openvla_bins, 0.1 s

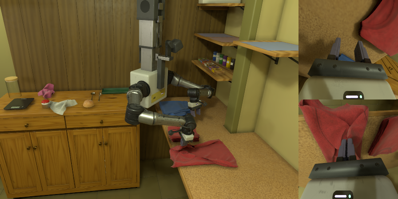R 219 277 1388, -9 82 57, -30 -57 77, 3. L 364 112 1717, 16 95 28, -87 27 -41, 40. Base. Camera 891, 2 -92 -39

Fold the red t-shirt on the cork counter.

128 136 126 133 122 127 2 128 128 128 128 128 128 110 128 128 128
